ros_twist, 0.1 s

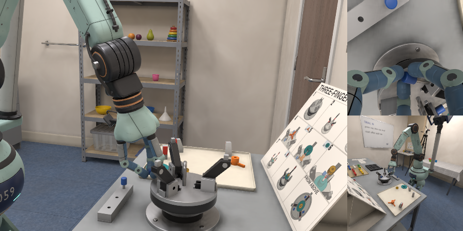R 428 -26 89, 24 16 -96, 83 48 29, 9, tips 0 -10 145, 13 5 146, -13 5 146. Base. Camera 595 -646 372, -18 95 -24, 98 20 4

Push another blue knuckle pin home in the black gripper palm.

twist: {linear: {x: 0.007, y: 0.004, z: -0.001}, angular: {x: -0.02, y: -0.09, z: -0.04}}
gripper: {position: 0.000}
thumb: {thumb_x: 0.000, thumb_y: 0.000, thumb_z: 0.000}
index: {index_x: 0.000, index_y: 0.000, index_z: 0.000}
middle: {middle_x: 0.000, middle_y: 0.000, middle_z: 0.000}
cmd_vel: {linear: {x: 0.000, y: 0.000}, angular: {z: 0.00}}
